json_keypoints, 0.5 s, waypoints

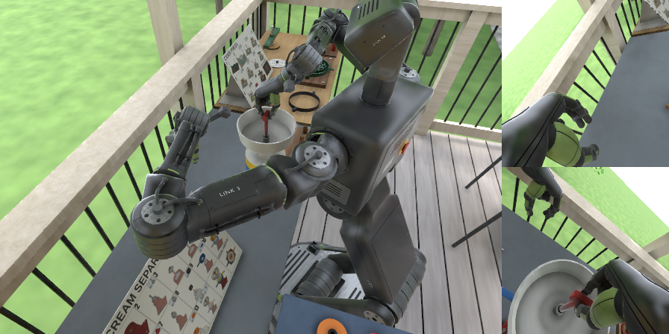R 334 6 366, 0 0 -100, 93 37 0, 1, tips 16 35 124, 17 57 125, 6 45 63, -10 43 56, -22 42 51. L 423 257 311, -1 0 -100, -98 18 1, 33, tips 15 -22 124, 23 -70 125, 6 -71 125, -10 -40 66, -21 -39 60. Base. Camera -175 636 964, 47 -51 -72, -74 -67 -1
{"right": {"points": [334.8, 6.1, 486.1, 324.6, 2.0, 366.2, 344.3, 9.8, 366.1], "thumb": [15.9, 34.8, 124.0], "index": [16.7, 57.3, 125.4], "middle": [6.3, 44.6, 63.0], "ring": [-9.9, 43.0, 55.5], "little": [-21.9, 41.7, 50.7]}, "left": {"points": [424.4, 257.5, 430.7, 397.0, 262.2, 311.0, 449.6, 252.4, 310.5], "thumb": [14.8, -22.3, 124.3], "index": [23.4, -70.4, 124.9], "middle": [6.0, -71.1, 125.2], "ring": [-10.0, -40.0, 65.8], "little": [-21.0, -38.7, 60.0]}, "base": [0.0, 0.0, 0.000]}

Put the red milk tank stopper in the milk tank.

{"right": {"points": [336.3, 5.7, 481.0, 326.5, 1.7, 361.0, 345.1, 9.1, 360.9], "thumb": [17.7, 49.9, 119.0], "index": [18.9, 42.5, 119.7], "middle": [6.3, 44.1, 63.5], "ring": [-10.0, 42.8, 55.6], "little": [-21.6, 41.7, 50.7]}, "left": {"points": [424.5, 257.6, 430.7, 397.0, 262.3, 310.9, 449.8, 252.5, 310.4], "thumb": [14.9, -22.3, 124.4], "index": [23.5, -70.4, 125.0], "middle": [5.9, -71.9, 125.1], "ring": [-10.0, -40.2, 64.9], "little": [-20.7, -38.6, 60.1]}, "base": [0.2, 0.0, 0.000]}
